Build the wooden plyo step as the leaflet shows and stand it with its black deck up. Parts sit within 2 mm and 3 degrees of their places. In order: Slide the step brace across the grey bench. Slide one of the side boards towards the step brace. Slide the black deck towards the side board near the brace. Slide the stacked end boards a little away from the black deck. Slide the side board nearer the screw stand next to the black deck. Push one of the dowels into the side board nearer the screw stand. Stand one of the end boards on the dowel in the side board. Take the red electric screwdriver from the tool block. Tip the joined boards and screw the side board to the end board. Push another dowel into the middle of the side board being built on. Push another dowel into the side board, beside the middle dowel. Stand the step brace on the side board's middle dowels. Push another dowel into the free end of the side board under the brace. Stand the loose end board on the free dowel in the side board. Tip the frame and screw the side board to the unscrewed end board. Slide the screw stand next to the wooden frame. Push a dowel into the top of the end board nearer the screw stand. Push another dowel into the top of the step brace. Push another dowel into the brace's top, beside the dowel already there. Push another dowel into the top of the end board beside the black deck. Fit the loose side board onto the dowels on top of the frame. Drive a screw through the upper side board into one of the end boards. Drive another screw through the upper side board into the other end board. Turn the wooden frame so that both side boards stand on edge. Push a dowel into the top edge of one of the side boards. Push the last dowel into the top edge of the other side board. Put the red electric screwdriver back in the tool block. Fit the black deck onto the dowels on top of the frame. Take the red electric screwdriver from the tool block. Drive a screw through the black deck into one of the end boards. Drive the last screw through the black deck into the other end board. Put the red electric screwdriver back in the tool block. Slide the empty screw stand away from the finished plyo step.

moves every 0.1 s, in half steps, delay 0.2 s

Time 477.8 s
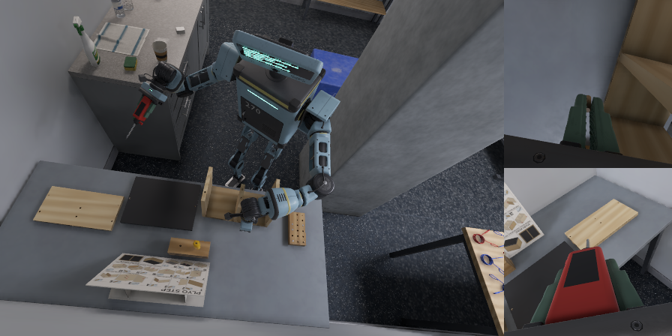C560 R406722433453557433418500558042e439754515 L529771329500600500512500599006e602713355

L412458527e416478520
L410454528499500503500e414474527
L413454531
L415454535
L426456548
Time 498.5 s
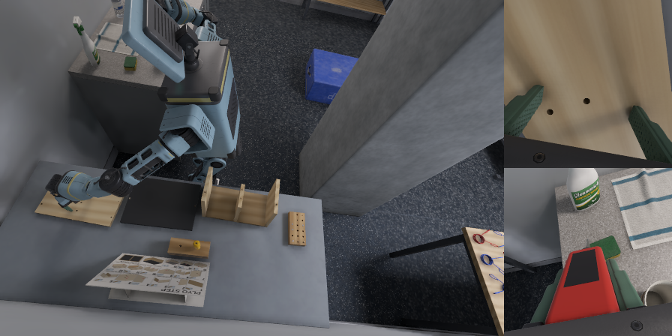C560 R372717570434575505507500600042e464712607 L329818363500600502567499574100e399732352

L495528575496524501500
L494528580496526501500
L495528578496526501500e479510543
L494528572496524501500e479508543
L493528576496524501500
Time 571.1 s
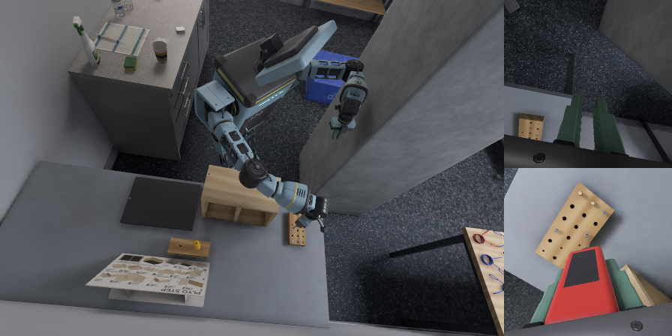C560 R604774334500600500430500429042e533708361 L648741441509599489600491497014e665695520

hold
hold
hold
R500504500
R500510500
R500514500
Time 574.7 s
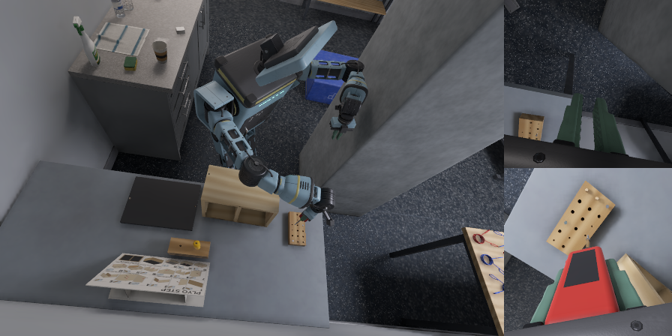C560 R605758339500600500430500429042e531700360 L648740441509599489600491497014e665695520

R508432575500498500500
R511430575e506456510
R512428577501498502500e512454516
R512428577e516458518
R511430575500498500500e517462520
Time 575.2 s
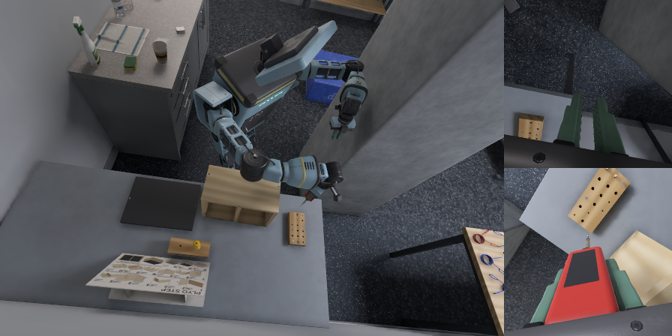C560 R608740359500600500431500428042e530690360 L648740441509599489600491497014e665695520

R511430575e516460523
R511428575500498500500
R509432576
R511428575
R511434571500498500500
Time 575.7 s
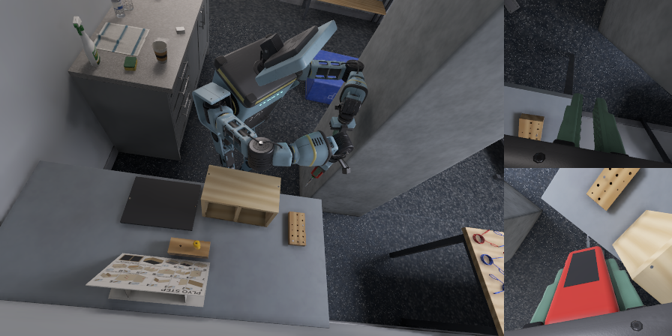C560 R611721380500600500432500426042e535679366 L647741441509599489600491497014e665695520

R510442562
R508452551
R506462541e511474526
R502478522e505482516
R500492507
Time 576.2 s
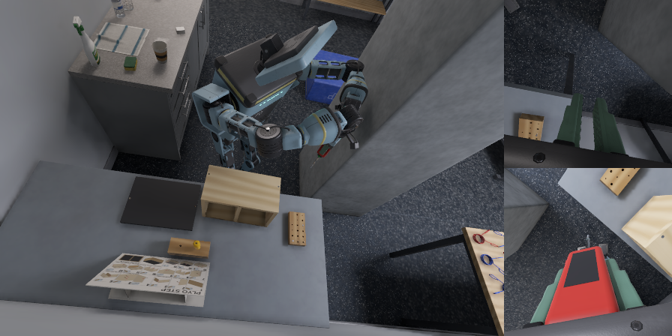C560 R613705399500600500433500426042e542669377 L648741441509599489600491497014e665695520

hold
hold
hold
hold
B500500497
B499499488
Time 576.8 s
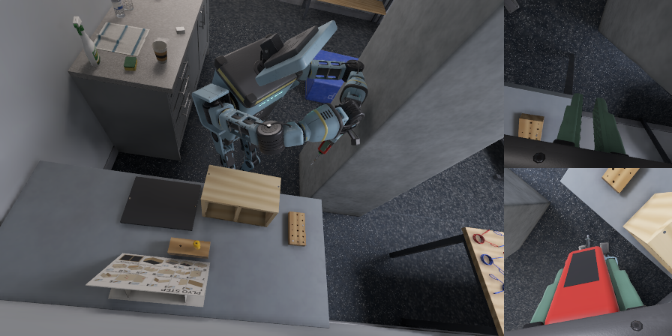C560 R613704400500600500433500426042e542668378 L648741441509599489600491497014e665695520

B499498475
B499498462
B498497451
B497497442
B497497435
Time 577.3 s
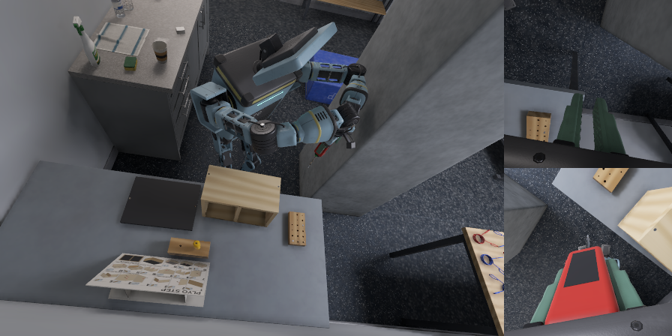C560 R605704392500600500427500432042e530668377 L643741430508599488599491488014e667695505

B497496429
B497496426
B497496427
B497496429
B497496434
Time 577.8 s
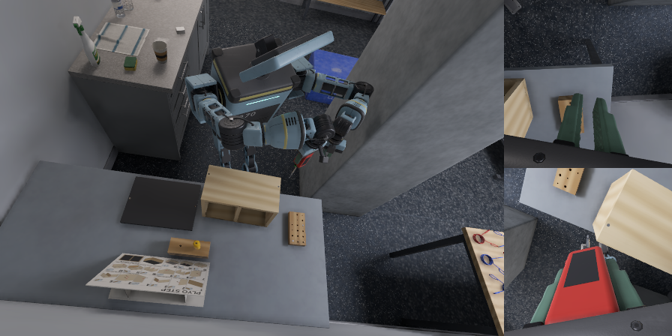C560 R577704376500600500411500454042e499668381 L623741403504599487592491463014e666695468

B497497440
B498497450
B499498461
B499498473
B499499485
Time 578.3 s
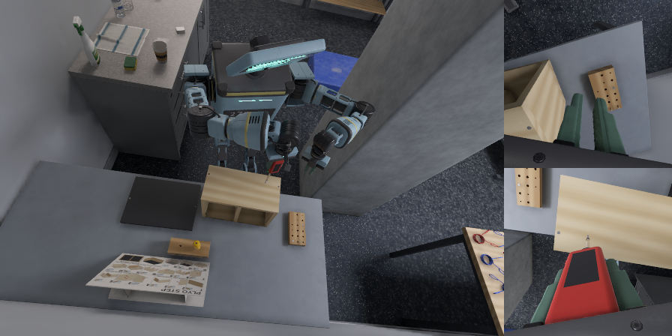C560 R551704369500600500404500474042e480668389 L602740385502599486582491444014e660695443

B500500493
B500503490
B499505479
B499507466
B499509456
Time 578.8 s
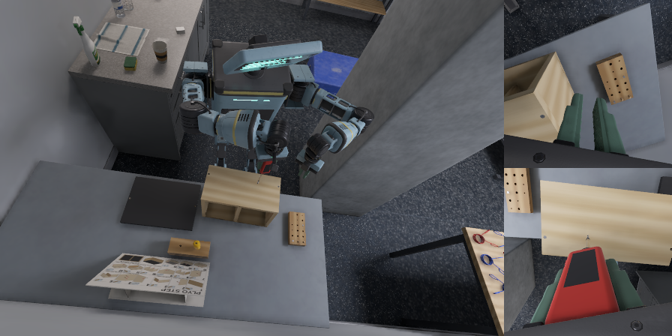C560 R543704368500600500402500481042e472668393 L595740380501599486578491438014e656695432

B498511446
B498513438
B498515433
B498516428
B498516425
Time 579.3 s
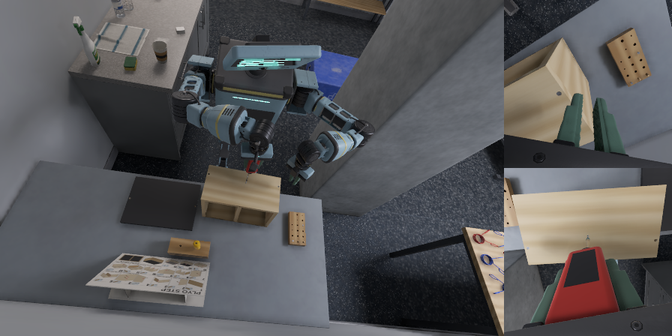C560 R526704368500600500400500501042e461668408 L579740370498599486564491424014e649695406

B499516424
B499515426
B498515427
B498514432
B498513439
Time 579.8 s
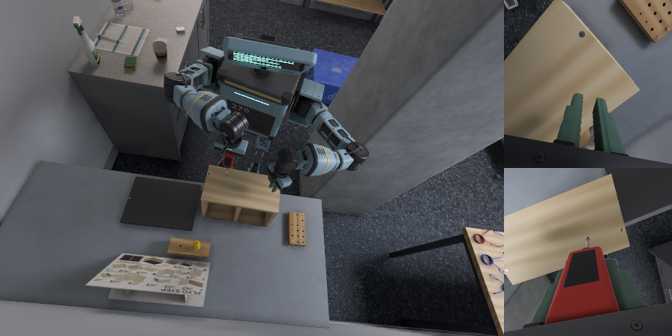C560 R503704374500600500404500529042e452668431 L554741360494599488540491409014e631695375

B498512446
B499509456
B499507466
B499505477
B500502488
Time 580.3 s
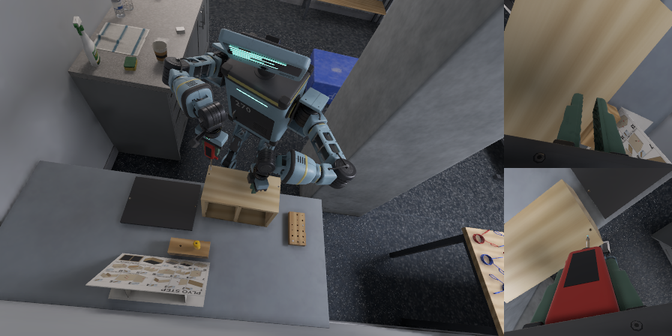C560 R487704382500600500413500549042e449668447 L535741358491599489520491402014e615695358

hold
hold
hold
hold
R502500499
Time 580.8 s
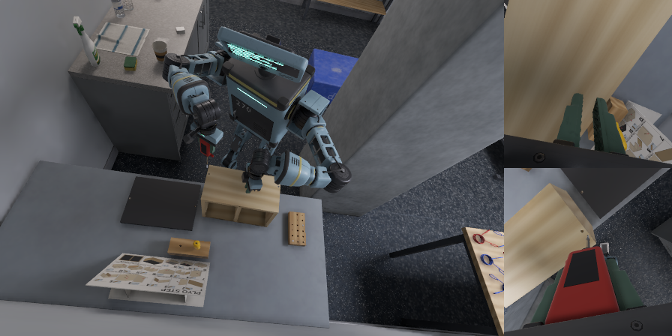C560 R484704384500600500414500551042e449668449 L531741358491599489516491402014e613695357

R504510494
R509524490
R510530488
R510528488
R506522493
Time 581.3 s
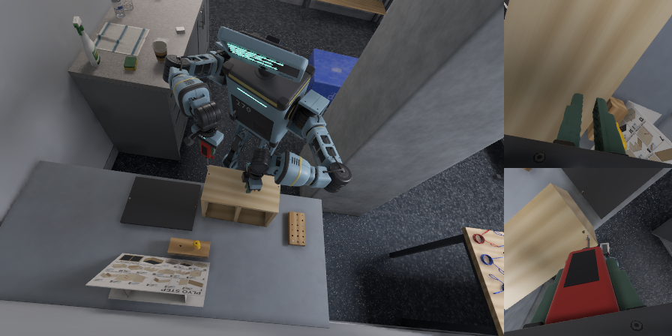C560 R486708382500600500414500551042e450670447 L531741358491599489516491402014e613695357

R504516499
R500512500
R500512500
R500514500
R500516500
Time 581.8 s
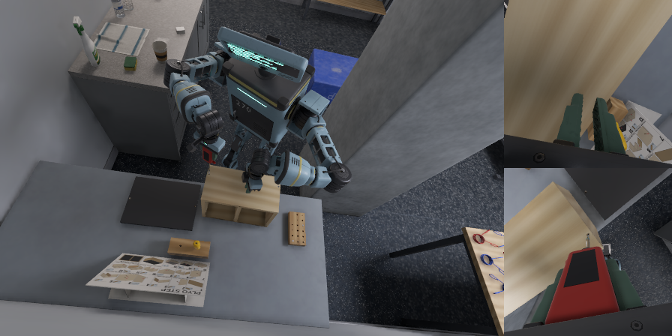C560 R487713381500600500414500551042e449673446 L531740358491599489516491402014e613695357

R500516500
R501514502
hold
R500500500
hold
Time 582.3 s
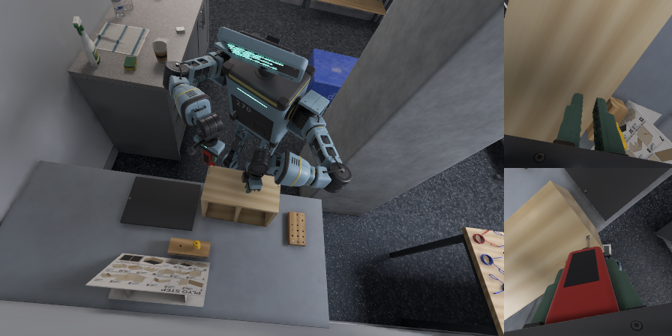C560 R487718381499600500414500551042e448675446 L531741358491599489516491402014e613695357

hold
R500504500
R500508500
R500508500
R500512500
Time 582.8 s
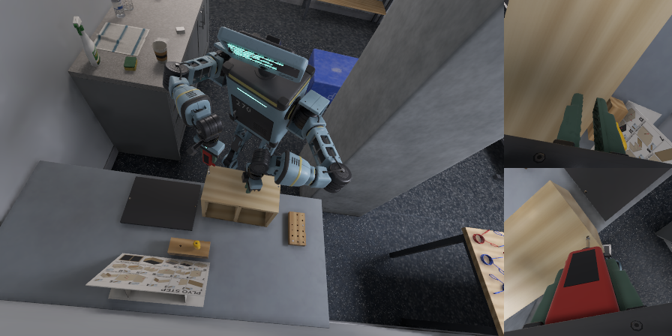C560 R487719381500600500414500551042e448676446 L531740358491599489516491402014e613695357

hold
R500514500
hold
hold
R500514500
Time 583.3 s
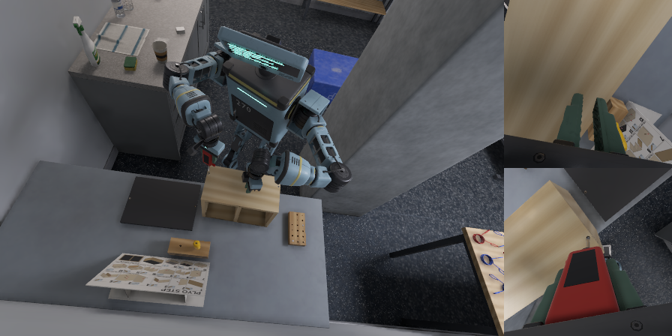C560 R487719381499600500414499551042e448676446 L531741358491599489516491402014e613695357

R502514499
R502514499
R502516499
hold
hold
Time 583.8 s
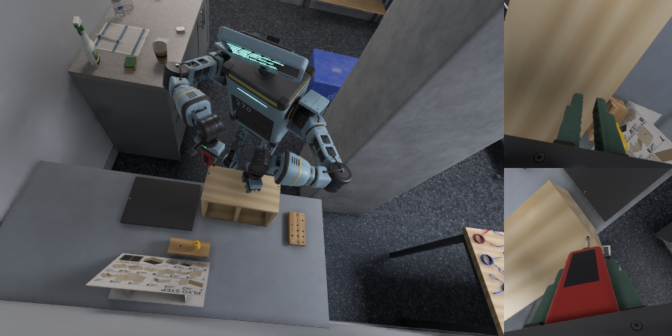C560 R487719381499600500414499551042e448676446 L531741358491599489516491402014e613695357

hold
R500516500
hold
hold
hold
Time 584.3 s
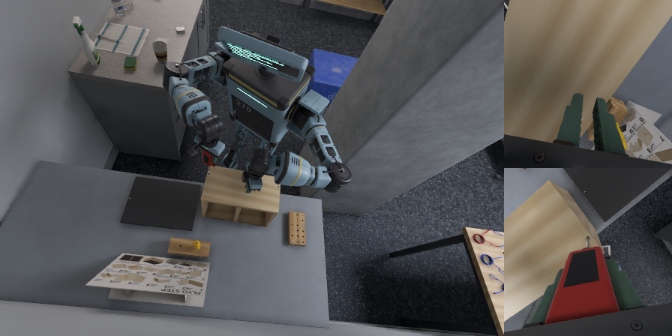C560 R487719381499600500414499551042e448676446 L531741358491599489516491402014e613695357

hold
R502514499
R502514499
R502516499
hold
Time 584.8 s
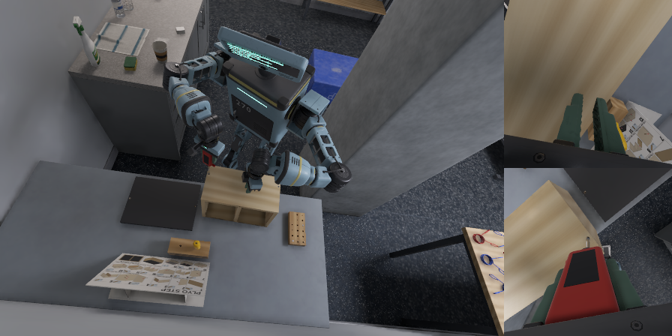C560 R487720381499600500414499551042e448676446 L531741358491599489516491402014e613695357

hold
R502516499
hold
R502518499
Re496504501
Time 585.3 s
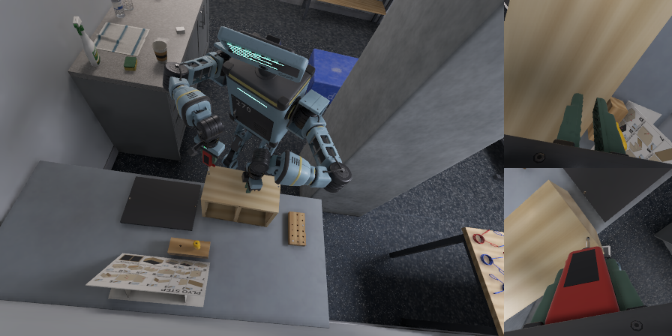C560 R487720381499600500414499551042e448676446 L531740358491599489516491402014e613695357

hold
R501518497
hold
R502520499
hold
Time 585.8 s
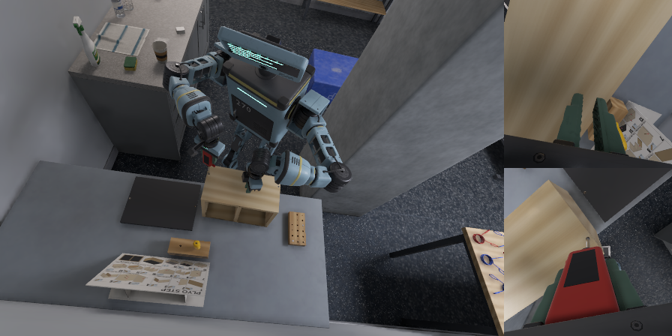C560 R487720381499600500414499551042e448676446 L531740358491599489516491402014e613695357

hold
R499520498
hold
R502520499
R502520499
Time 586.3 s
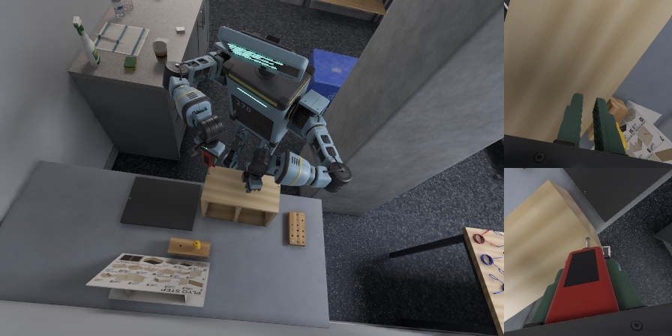C560 R487721381499600500414499551042e448676446 L531740358491599489516491402014e613695357

R502522499
hold
hold
R499522498
hold
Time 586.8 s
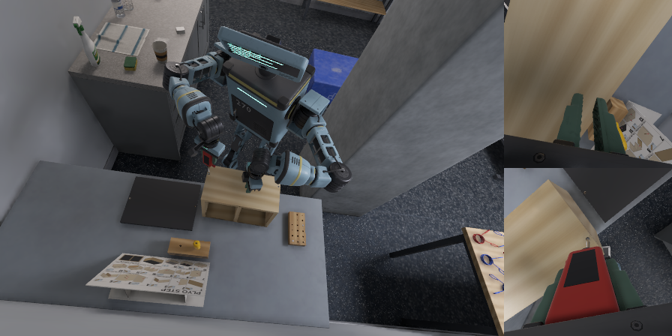C560 R487721381498600499414499551042e448676446 L531740359491599489516491402014e613695357

R501522497
R502522499
R502524499
hold
hold
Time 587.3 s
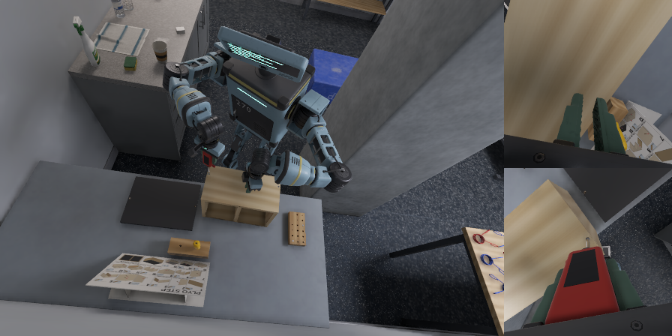C560 R487721381498600499414499551042e448676446 L531740358491599489516491402014e613695357

R499524498
hold
R499524498
hold
R502524499
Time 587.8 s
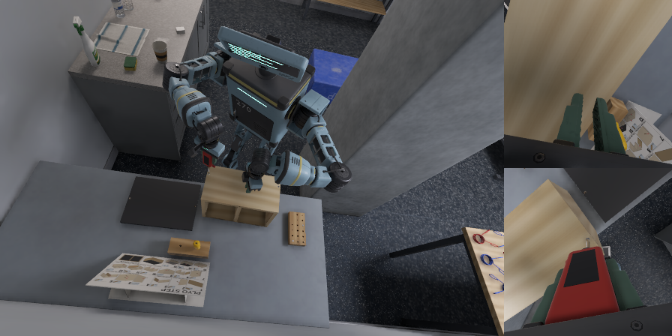C560 R487722381499600500414499550042e448676446 L531740359491599489516491402014e613695357

hold
hold
hold
hold
hold
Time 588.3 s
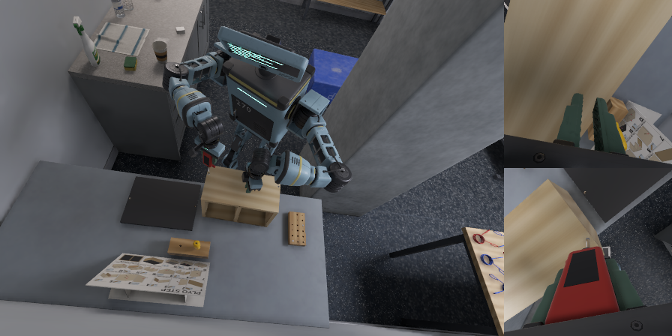C560 R487722381498600499414499550042e448677446 L531740359491599489516491402014e613695357

R499522498
hold
hold
hold
hold
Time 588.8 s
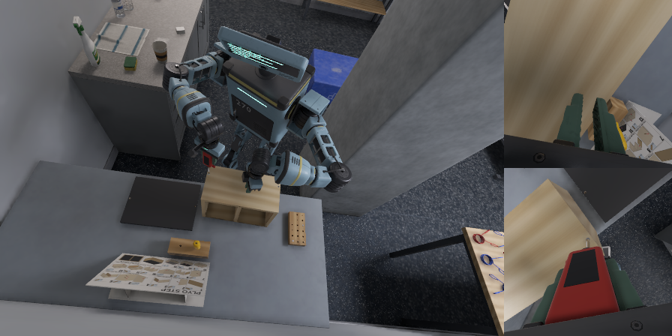C560 R487722381499600499414499550042e448677446 L531740359491599489516491402014e613695357

hold
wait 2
R502522499
R502524499
hold
R499524498
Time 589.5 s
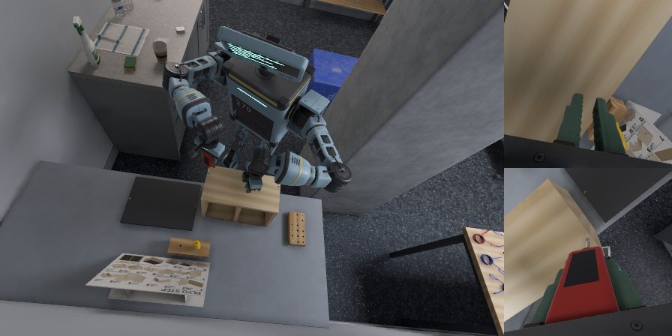C560 R487722381498600499413499550042e448677446 L531740358491599489516491402014e613695357

hold
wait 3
R501514497
R501504497
R500492500
R500478500
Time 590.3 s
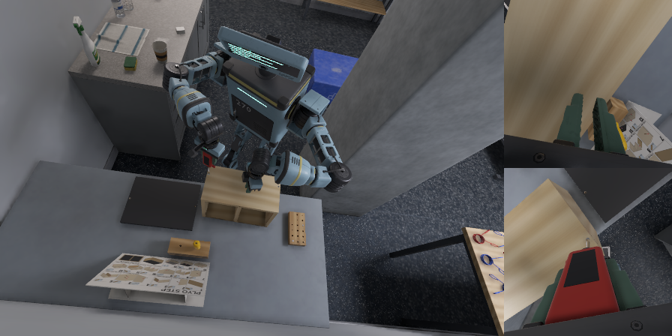C560 R487722381498600500414499550042e448677446 L531741358491599489516491402014e613695357

R502460499
R502448499
R500452500e514472503
R500462500
R500480500
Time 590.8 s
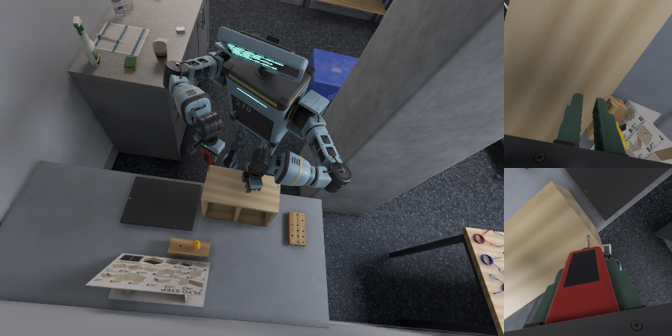C560 R487713381500600500414500551042e450672446 L531740358491599489516491402014e613695357

hold
hold
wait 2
R498502501
R497502499
hold
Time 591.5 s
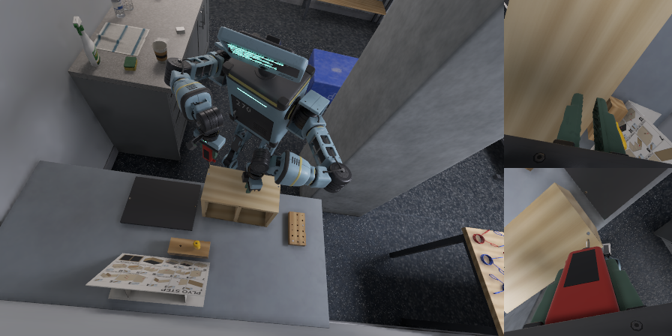C560 R487709381500600500414500551042e451671447 L531740358491599489516491402014e613695357

hold
hold
R478504504500504500500 L497504499504512500530
R451506505500508500500 L495506498511528500500
R426510508500510500500 L492506495515540501500
R412516509500512500500 L492508495518550502500
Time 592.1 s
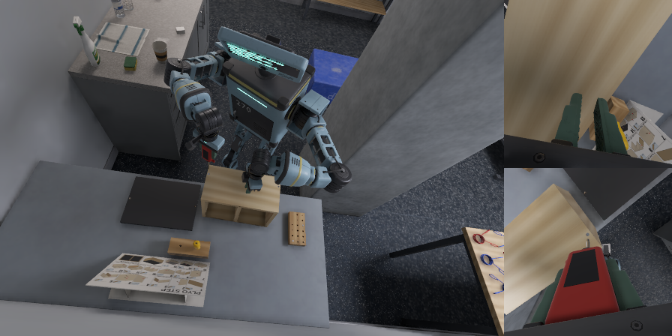C560 R483710381499600500415500553042e448672448 L531741358490599492510493401031e613696357

R407522509500514500500e456514531 L491508493517554506500
R405528509502514499500e459514532 L488506492517556511500
R408532511500514500500 L490506491517554513500
R410538510500514500500 L492510490517554513500
R414538508500512500500 L491510488516554515500
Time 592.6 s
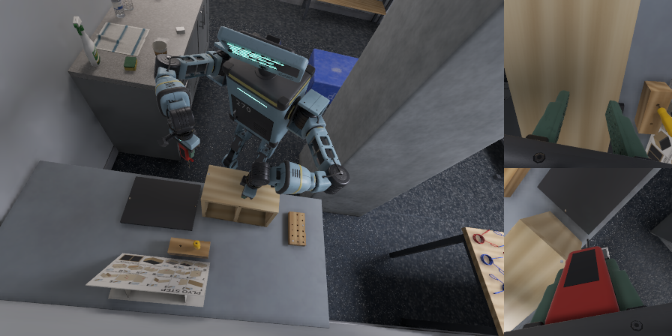C560 R459716384500600500422500563042e435676457 L528742356486598514462508408044e612700356

R420540508500512500500 L493514486518554515500
R437534508501510502500 L497518480519554512500
R457522505501506502500 L499520473519556512500
R479510501 L498518465519556510500
R494502500500502500500 L495516457519554510500
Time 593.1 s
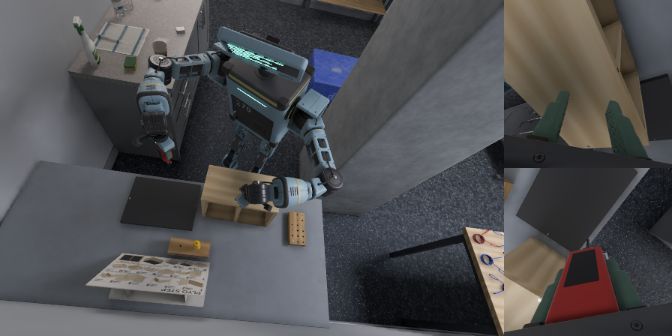C560 R438726386500600500430499571042e429683462 L526746352487591539420514441044e605706355

L491518452517554513500
L489522453514554516500e412496505
L492528460513552517500e414492508
L496532465512546515500e411502514
L500540483508534510500
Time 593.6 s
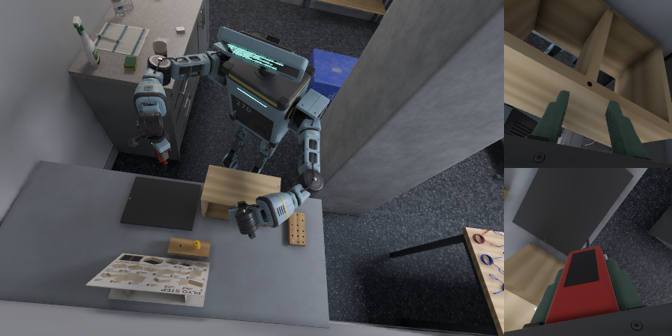C560 R436727386499600500431499572042e428683462 L524751340500582558401507491044e583707356

L502538506502518506500
L502526512499508503500
hold
hold
R500500500
